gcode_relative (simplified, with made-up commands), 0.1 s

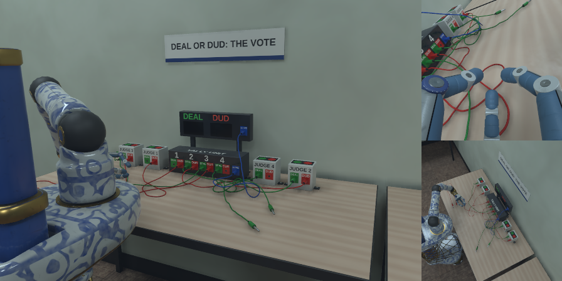R 431 189 98, 23 -93 -27, -66 5 -75, 26, tips 0 -21 147, 19 11 147, -18 11 147. Base. Camera -575 -671 489, 88 43 -21, 44 -90 -2

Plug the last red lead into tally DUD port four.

G91 G1 X-8.0 Y19.4 Z-10.1 A5.7 B-4.1 C-4.3 S26.5
